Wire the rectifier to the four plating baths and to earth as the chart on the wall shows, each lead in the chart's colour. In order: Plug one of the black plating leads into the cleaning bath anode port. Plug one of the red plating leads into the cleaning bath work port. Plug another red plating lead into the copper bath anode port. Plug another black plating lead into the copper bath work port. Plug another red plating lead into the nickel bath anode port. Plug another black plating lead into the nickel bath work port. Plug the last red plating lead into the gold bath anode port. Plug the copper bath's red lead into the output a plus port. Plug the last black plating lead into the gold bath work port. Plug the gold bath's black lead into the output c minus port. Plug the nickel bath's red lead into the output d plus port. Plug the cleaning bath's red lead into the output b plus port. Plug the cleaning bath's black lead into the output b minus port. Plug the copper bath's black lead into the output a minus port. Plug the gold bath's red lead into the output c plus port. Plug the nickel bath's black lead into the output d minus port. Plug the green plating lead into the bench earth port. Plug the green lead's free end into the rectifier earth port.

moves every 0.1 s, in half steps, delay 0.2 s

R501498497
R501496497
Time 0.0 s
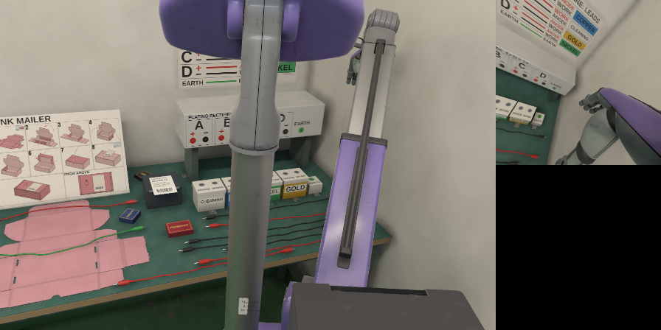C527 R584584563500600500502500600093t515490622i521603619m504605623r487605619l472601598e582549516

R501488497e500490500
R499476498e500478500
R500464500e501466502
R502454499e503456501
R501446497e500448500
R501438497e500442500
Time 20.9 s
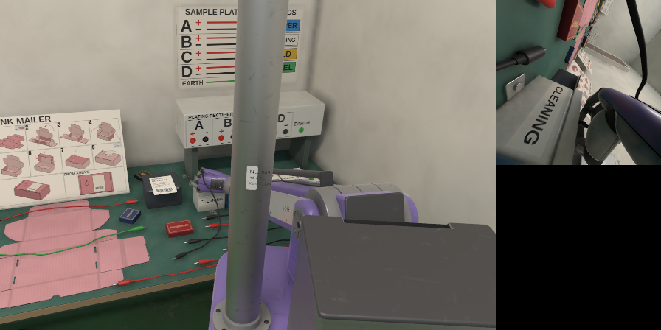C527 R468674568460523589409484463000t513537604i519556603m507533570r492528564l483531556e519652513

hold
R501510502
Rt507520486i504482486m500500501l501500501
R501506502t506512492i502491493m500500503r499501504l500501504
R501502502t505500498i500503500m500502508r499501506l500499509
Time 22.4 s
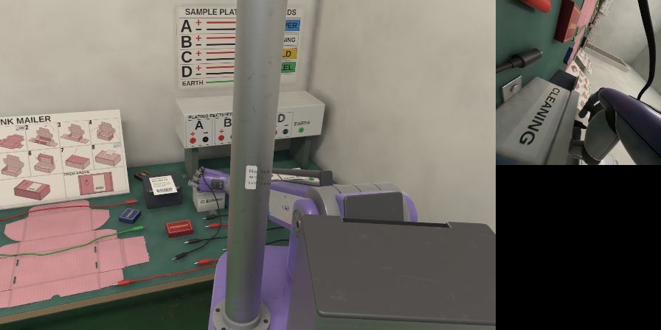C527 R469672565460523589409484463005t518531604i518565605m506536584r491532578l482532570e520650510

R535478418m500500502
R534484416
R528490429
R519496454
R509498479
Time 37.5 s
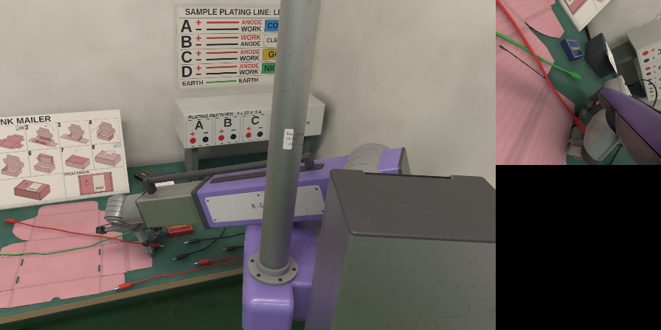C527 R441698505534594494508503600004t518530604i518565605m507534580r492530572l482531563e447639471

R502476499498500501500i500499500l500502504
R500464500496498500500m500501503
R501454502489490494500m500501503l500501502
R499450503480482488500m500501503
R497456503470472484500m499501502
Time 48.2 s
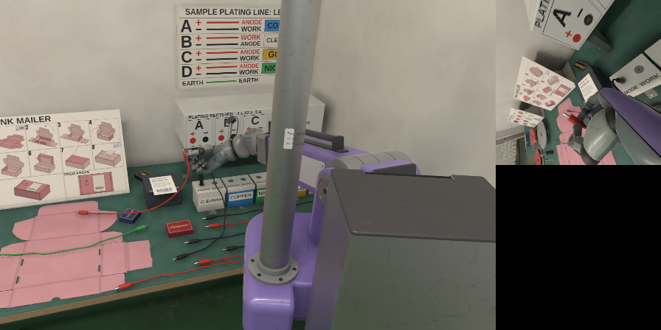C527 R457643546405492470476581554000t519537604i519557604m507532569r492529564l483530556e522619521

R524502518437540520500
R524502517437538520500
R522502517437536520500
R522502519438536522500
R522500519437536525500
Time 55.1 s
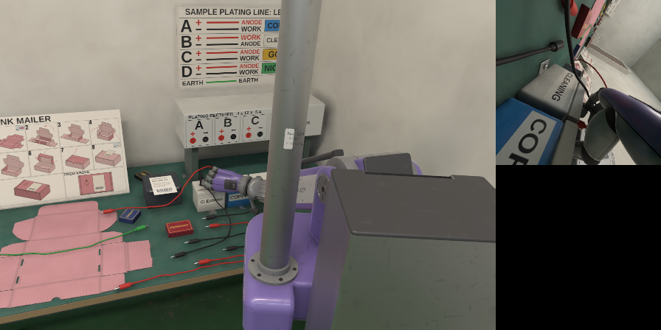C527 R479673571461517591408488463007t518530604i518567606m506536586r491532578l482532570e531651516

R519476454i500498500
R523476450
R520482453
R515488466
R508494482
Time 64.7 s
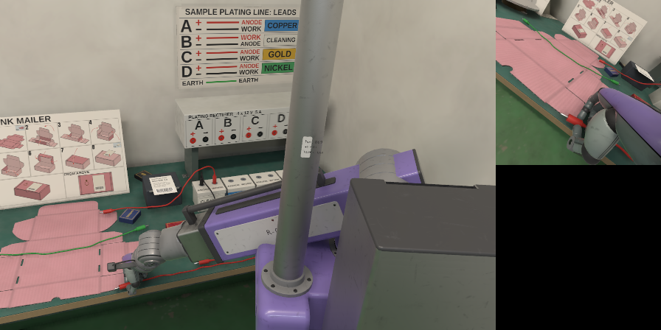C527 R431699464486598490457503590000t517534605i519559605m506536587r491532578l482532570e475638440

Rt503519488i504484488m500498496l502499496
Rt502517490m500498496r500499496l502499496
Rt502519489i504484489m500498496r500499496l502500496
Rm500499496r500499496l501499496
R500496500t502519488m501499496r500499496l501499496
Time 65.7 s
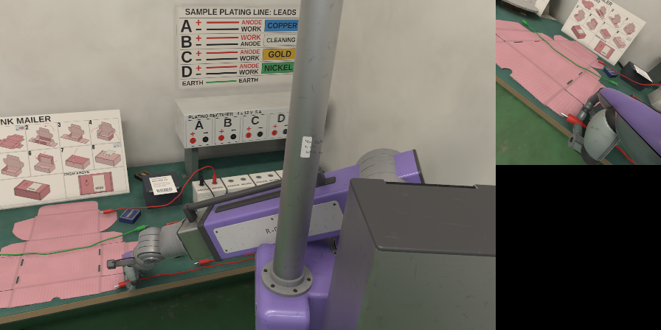C527 R431695464485598489458504591000t518537604i519557603m507532575r492529569l483530559e476634440

R501426542481528516500m500500497r500500496
R503430557473540524500
R505440569468548528500
R506448577464554529500t503518486m500501498r500501497l501500500
R510454580462556530500
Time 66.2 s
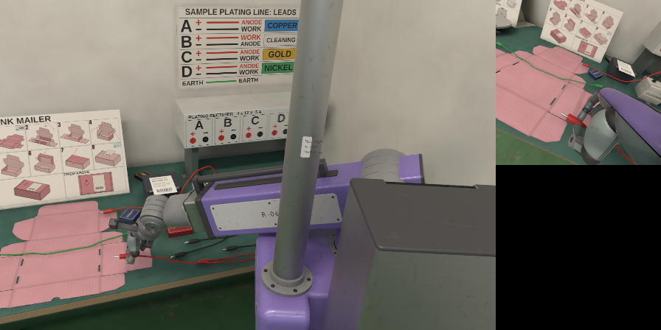C527 R430678474467592478481516597000t518537604i519557603m507532571r492528565l483531557e478620450

R514456580461556532500
R515456578461556532500
R519458576461554532500
R523460577461554532500
R527462575461554532500
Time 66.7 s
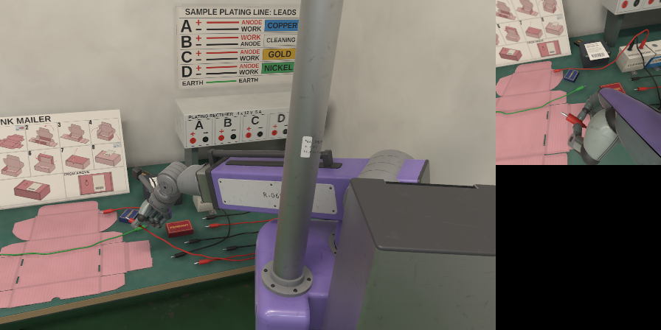C527 R432666493434570474517548586000t518537604i519557603m507533570r492529564l483531556e484613468

R528464573459554533500
R531464569459552533500
R536466570457552534500
R537468567457552534500
R539470566455552535500
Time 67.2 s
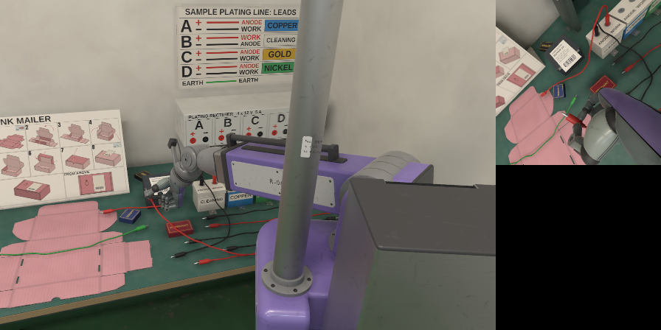C527 R438657511410542490531580552000t519537604i519557603m507533570r492529564l483531556e494610482

R542472563455550535500
R544474562456548536500
R546476562456548536500
R547478559456546536500
R549478558454546537500
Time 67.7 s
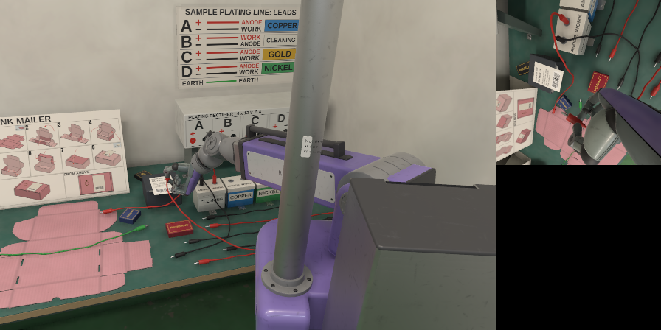C527 R447649528403515520516598506000t519537604i519557603m507533570r492529564l483531556e506609493

R550480558453544540500
R551482560453544540500
R552486561453542540500
R552488561453542540500
R554490563454540542500t501519486
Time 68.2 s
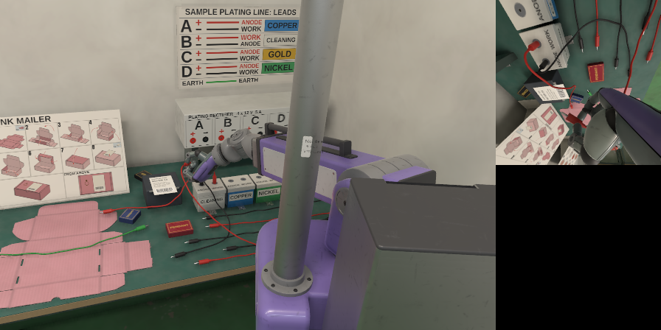C527 R460645544415500553479592467000t519537604i519557603m507533570r492529564l483531556e518612503

R557490559455540543500
R560494560455540545500
R562496560455538545500i504482486
R565498563454536548500
R569498561454534548500
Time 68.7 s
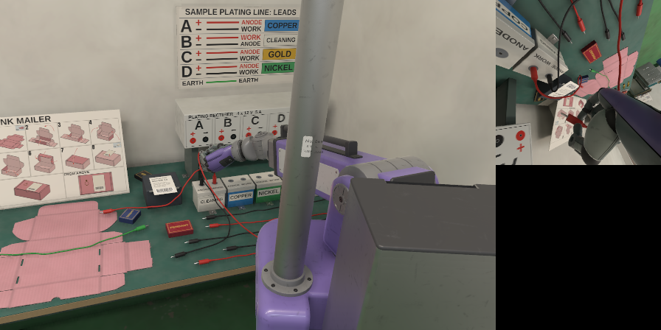C527 R474643560438499578436559450000t518537604i519557603m507533570r492529564l483531556e530617511

R567506557456534547500
R563514551459532544500
R550526541465526537500
R538534530473518530500
R524534518482512520500
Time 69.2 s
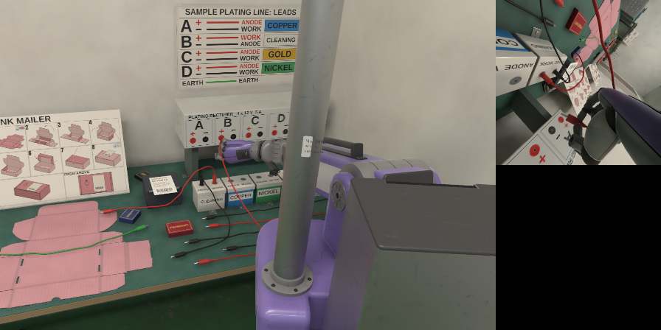C527 R490646574459511590410512458000t517537604i519557603m507533570r492529564l483531556e541625518

R514530508487506511500
R504520500
hold
R501500497500500500500
hold
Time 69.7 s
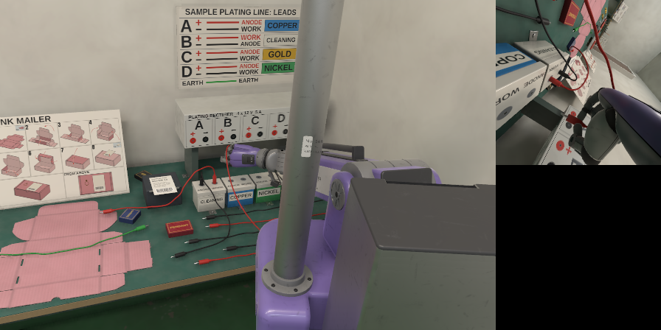C527 R493653577462516591408499462000t517537604i519557603m507533570r492529564l483531556e542632520

hold
R502498499
hold
hold
hold
hold
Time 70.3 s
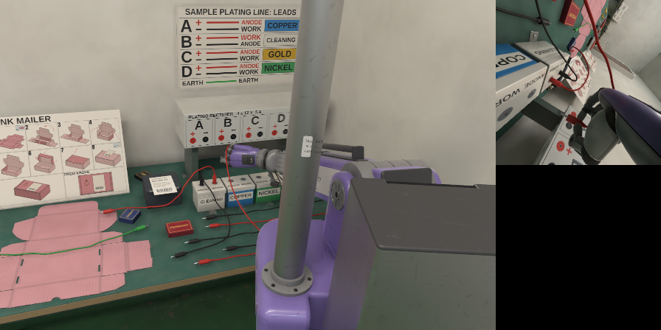C527 R493653577462517591408499462000t517537604i519557603m507533570r492529564l483531556e543632520

hold
R503498497
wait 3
R500512500499500503500
R500530500498500505500
R500550500498500505500
R501562497498502505500
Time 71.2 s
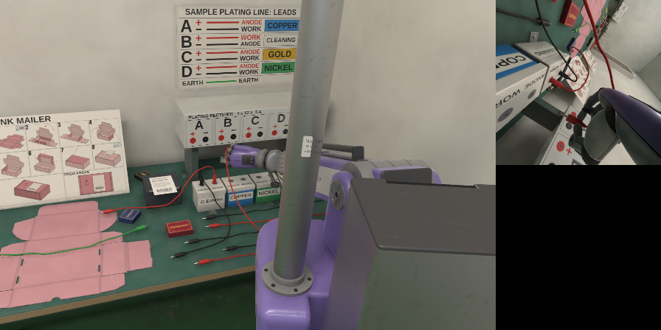C527 R493655577462517591408498462000t517537604i519557603m507533570r492529564l483531556e543634520

R502554499
R501542497498500501500
R502528499
R502520499
R502512499
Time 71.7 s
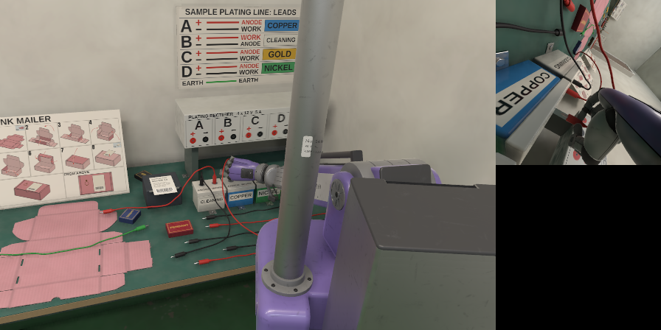C527 R492667577462517591407495462000t517537604i519557603m507533570r492529564l483531556e542645521

R501508497
hold
hold
hold
R503504501500500504500t504520485i504481485
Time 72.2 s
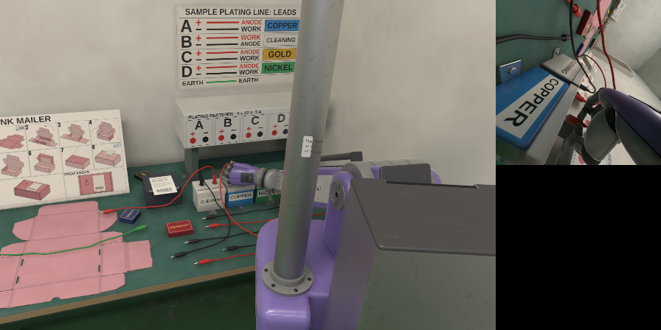C527 R492670576462517591408495462000t517537604i519557603m507533570r492529564l483531556e542647521

R503510501498500507500t504521485i504480485
R503514501497500508500
R503514501497500508500t504521484
R503514501497500508500
R503516501497500508500
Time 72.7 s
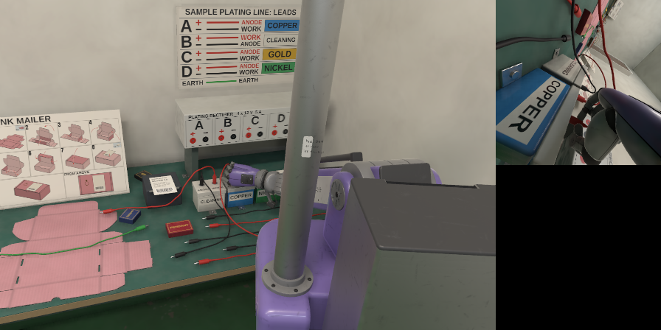C527 R492671577461517591408490462000t516537604i519557603m507533570r492529564l483531556e543649521

R503518501497500508500
R501518502497500508500
R501516502
R501510502499500503500
R501510502
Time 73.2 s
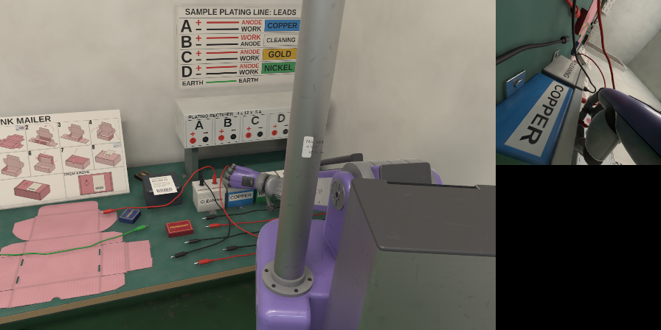C527 R493673576460517590409483463000t513538604i519557603m507533570r492529564l483531556e543653522

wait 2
R501508502t505515490i503485490r500500499
R501506502t502505497i501495497
R500502500t500499500i500501500r499500500l499500500
R500500500r499500500l499500500
R500496500t501499499i500501500r500500499l501500500
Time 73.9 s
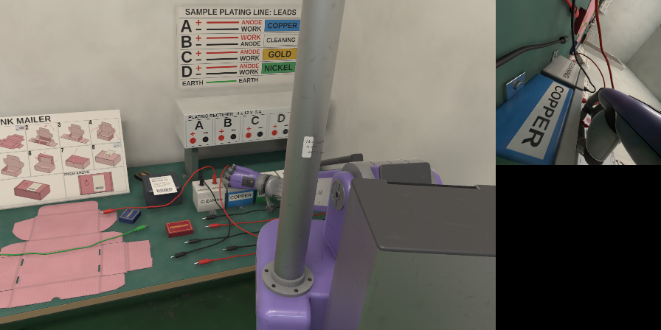C527 R493673576460517590409482463000t512537605i519558603m507533570r492529564l483531556e543653522

Rt501499499r501500500l501500500
R501496497t501496501i500503501
R504496494t502493500i499507502m500501506r500500503l500500505
R508492486t503493500i498507502m500502509r499501507
R512488480t504497499i499504501m499502509r499501505l499501510
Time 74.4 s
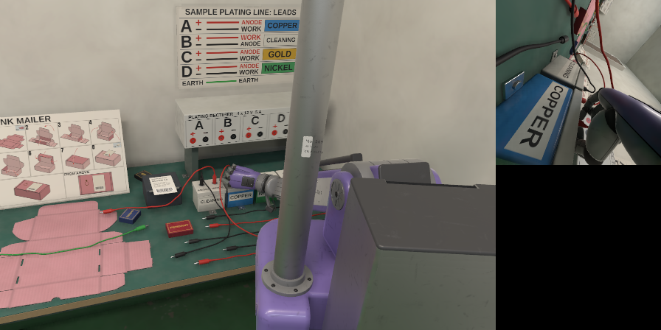C527 R493673576460517590409482463000t513532605i519562604m507533571r493529565l483531557e543652521

R521482470503498497500t503501499m499502508l500500505
R533480464503494492500i500499500r500501503l500500506
R555482459508486482500m500501503r500501503l500500505
R575490460510478470500m500501503r499501503
R594502466511466457500m500501503r499501503
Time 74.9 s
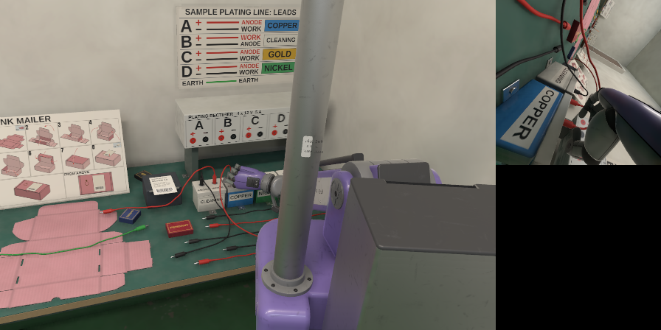C527 R499669569457517589410488459005t517530604i518565605m506535582r492530573l482531566e549647515

R607510471509460447500r499501503l501501502
R610514479505456442500m500501502l501501502
R610514479501454437500m500500502
R606514480496454435500m500500502l500501501
R600512482494458434500l500501501
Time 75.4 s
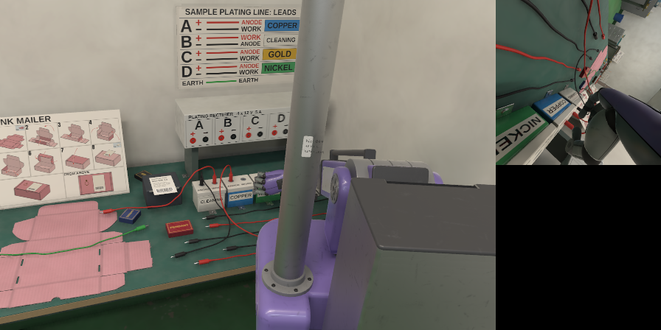C527 R522672561440533573431527432005t517531604i518565605m506536586r491532578l482531570e569634520

R595510484489460433500
R592510483484462431500
R588510483479464431500
R586510484477466430500
R580508486475468430500
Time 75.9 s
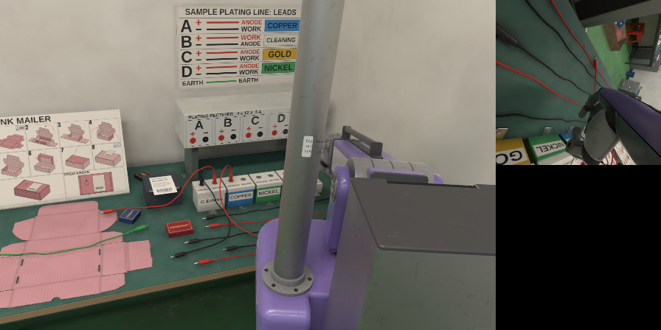C527 R546676555448570549479545413005t517531604i518565605m506536587r491532578l481532570e573620531

R578508487473470431500
R574510486473474431500
R572514487471478430500
R562522489473482437500
R550530491477486447500
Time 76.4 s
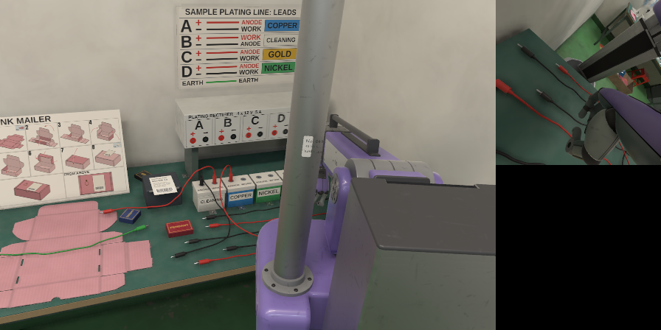C527 R566680551487597522522524405005t517531604i518565605m506536587r491532578l481532570e563619541

R536538493483490462500
R522540496488494475500
R512536498495496487500
R504526499
R501514497
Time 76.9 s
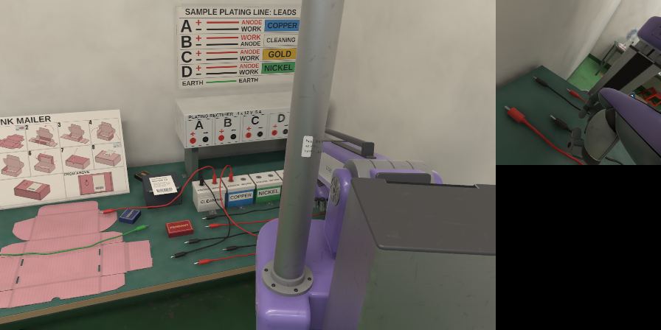C527 R575689549514599509534504406005t517531604i518565605m506536587r491532578l481532570e557631546

hold
hold
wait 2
B502504500
B508515500
B515530500
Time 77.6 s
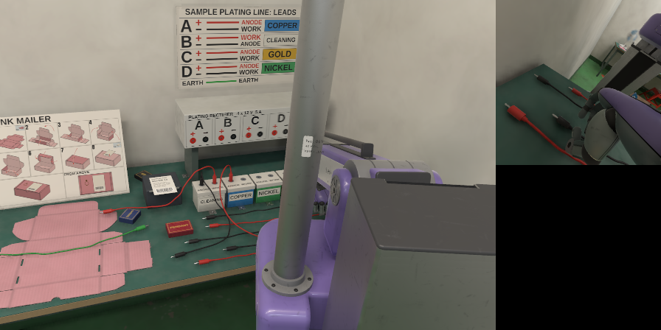C527 R575691549515598509534504406005t517531604i518565605m506536587r491532578l481532570e556633546

B520540500
B521542500
B518536500
B511523500
hold
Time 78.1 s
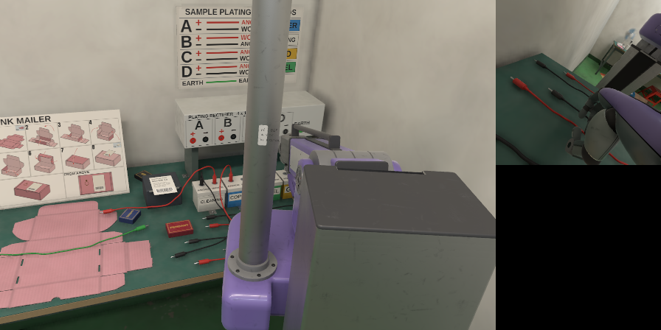C527 R556691559515598509534504406005t517531604i518565605m506536587r491532578l481532570e538633555

hold
hold
hold
R510494494500502500500
R528486485500504500500
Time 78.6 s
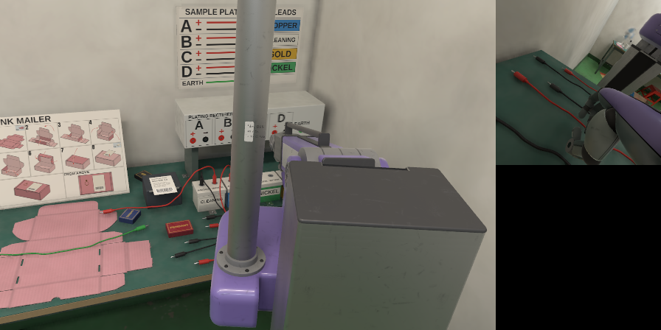C527 R555691559515598509534504406005t517531604i518565605m506536587r491532578l481532570e536633556

R551476471500506500500
R569472462500508500500
R578478459500510500500
R573490461499510498500
R555506470499508498500
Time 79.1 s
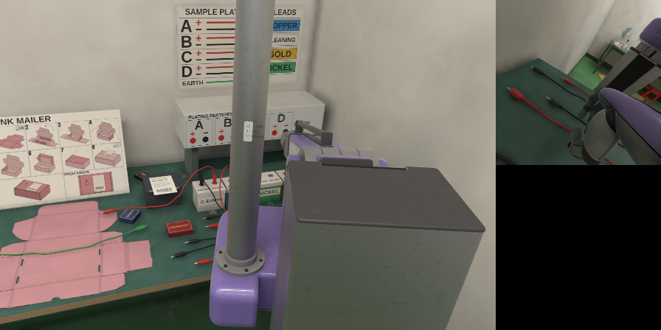C527 R567686553515599509529504404005t517531604i518565605m506536587r491532578l481532570e548628550

R537520479
R518524491
R507520497
R500512500
hold
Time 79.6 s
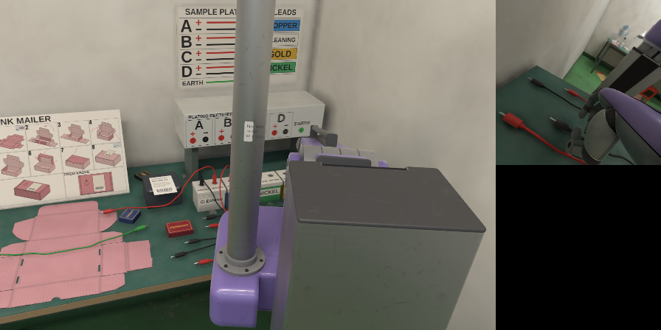C527 R575690549516598508525504403005t517531604i518565605m506536587r491532578l481532570e555632547

hold
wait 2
R506506500502502499500
R513516501503502501500
R520524503503500501500
R521528505503500501500
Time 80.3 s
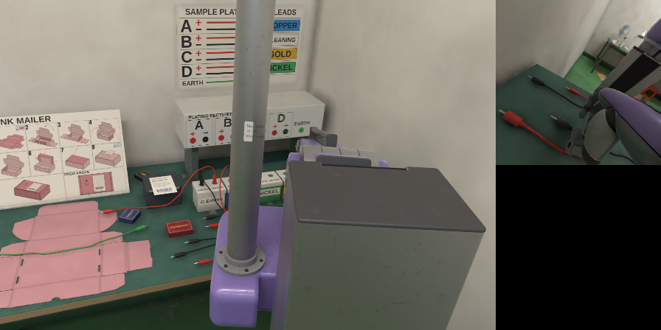C527 R576691549516598508525504403005t517531604i518565605m506536587r491532578l481532570e556633547

R514526503504500500500
R507522502
R502516499
R502512499
hold
